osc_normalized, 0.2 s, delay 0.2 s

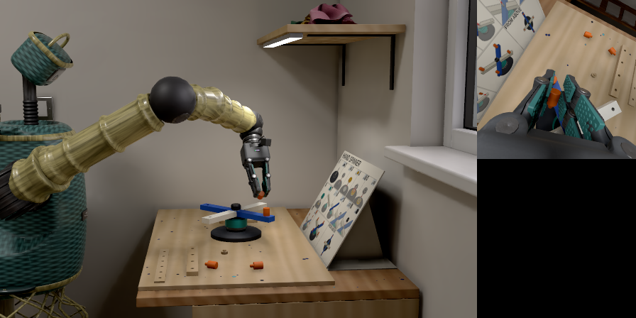R 745 -17 170, 15 -56 -81, -97 -26 0, 18. Camera 696 -1839 519, -1 99 -14, 100 1 -1

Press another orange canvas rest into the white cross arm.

[-0.013, 0.207, 0.020, -0.287, -0.195, 0.309, 0.81]
